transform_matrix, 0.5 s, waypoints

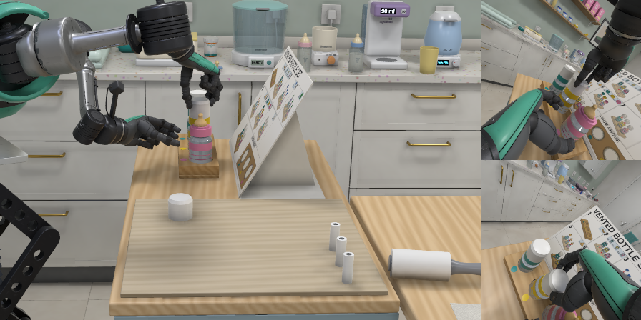R 517 -118 154, 1 0 -100, 100 0 1, 43, tips 14 18 124, 24 76 126, 6 76 125, -10 43 56, -22 41 51. L 419 -158 88, 80 -48 -36, -52 -85 0, 66, tips 15 -6 124, 24 -87 126, 7 -88 125, -10 -40 66, -22 -39 59. Base. Camera -542 -1703 642, 57 76 -32, 80 -59 2
right matrix: -0.001 1.000 0.009 0.517 1.000 0.001 0.001 -0.118 0.001 0.009 -1.000 0.154; gripper: 0.043; thumb: 0.014 0.018 0.124; index: 0.024 0.076 0.126; middle: 0.006 0.076 0.125; ring: -0.010 0.043 0.056; little: -0.022 0.041 0.051
left matrix: 0.308 -0.519 0.797 0.419 -0.191 -0.855 -0.482 -0.158 0.932 -0.004 -0.363 0.088; gripper: 0.066; thumb: 0.015 -0.006 0.124; index: 0.024 -0.087 0.126; middle: 0.007 -0.088 0.125; ring: -0.010 -0.040 0.066; little: -0.022 -0.039 0.059
base: 0.000 0.000 0.000

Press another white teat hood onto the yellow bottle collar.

right matrix: -0.001 1.000 0.006 0.517 1.000 0.001 0.001 -0.118 0.001 0.006 -1.000 0.152; gripper: 0.053; thumb: 0.014 0.011 0.125; index: 0.024 0.083 0.126; middle: 0.006 0.083 0.126; ring: -0.010 0.042 0.057; little: -0.021 0.041 0.051
left ring: -0.010 -0.040 0.065; little: -0.021 -0.039 0.059
